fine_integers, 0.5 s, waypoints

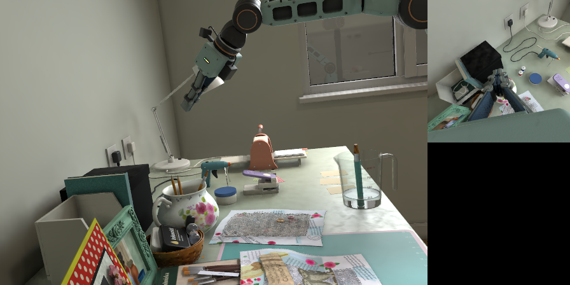R 808 -88 350, 65 -33 -68, -45 -89 0, 0. Camera 583 930 450, 16 -97 -20, -98 -14 -13
80781,-8844,35048,26442,-6298,11543,0

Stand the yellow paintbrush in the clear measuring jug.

79188,-8334,32804,26744,-5648,12021,1400
